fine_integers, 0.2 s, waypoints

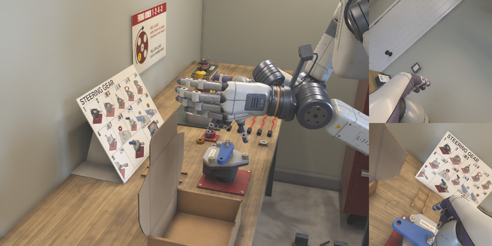R 408 93 171, 0 4 -100, 100 -3 0, 72, tips 15 -12 123, 15 106 124, 6 43 77, -10 40 66, -21 39 60. L 400 467 458, 91 -40 3, -40 -91 -9, 96, tips 15 12 123, 21 -106 124, 4 -106 125, -13 -107 122, -28 -104 102. Base. Camera 199 1282 725, 25 -88 -39, -96 -29 2
40804,9342,17085,-22377,-21697,-392,7190,1467,-1225,12295,1542,10595,12362,581,4333,7662,-955,3995,6558,-2098,3877,5976,39964,46665,45789,19761,-5093,20725,9600,1503,1196,12309,2111,-10564,12424,395,-10617,12530,-1256,-10692,12153,-2815,-10437,10222,0,0,0

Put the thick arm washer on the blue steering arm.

40723,9046,18286,-22329,-21845,-547,5661,1467,275,12495,1442,9395,12562,595,4377,7464,-959,3993,6557,-2160,3864,5975,39961,46665,45794,19760,-5093,20726,9600,1502,1195,12309,2112,-10563,12425,395,-10617,12531,-1257,-10692,12153,-2815,-10437,10222,0,1,-1
